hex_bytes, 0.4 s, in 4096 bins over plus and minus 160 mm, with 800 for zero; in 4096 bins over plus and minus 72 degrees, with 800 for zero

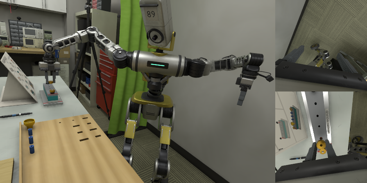R -528 306 1005, 0 100 0, 77 0 63, 29. L 563 234 779, 0 100 0, -60 0 -80, 110. Base. Camera 441, 3 30 95, 99 -11 0

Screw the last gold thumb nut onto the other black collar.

CB987E7548077FB675D86800800800800800800000800800800
